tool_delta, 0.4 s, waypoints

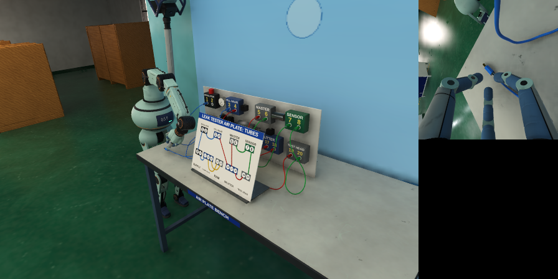R -287 688 1484, -51 70 50, 50 71 -49, 24, tips 0 -20 146, 18 10 147, -17 10 146. Base. Camera 738, -3 41 91, 100 7 0

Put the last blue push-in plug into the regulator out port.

R501500546500501501499t500500500i500501500m500500500
